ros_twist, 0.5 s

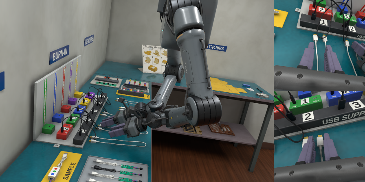R 302 -70 16, 87 -6 -50, -7 -100 0, 23. L 236 104 61, 85 -15 -50, -10 -99 12, 27. Base. Camera 148 1174 605, 1 -95 -30, -99 -5 14

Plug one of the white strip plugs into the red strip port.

right_twist: {linear: {x: 0.004, y: 0.000, z: -0.011}, angular: {x: 0.00, y: 0.01, z: 0.02}}
right_gripper: {position: 0.000}
left_twist: {linear: {x: 0.000, y: 0.000, z: 0.000}, angular: {x: 0.00, y: 0.00, z: 0.00}}
left_gripper: {position: 0.027}
cmd_vel: {linear: {x: 0.000, y: 0.000}, angular: {z: 0.000}}
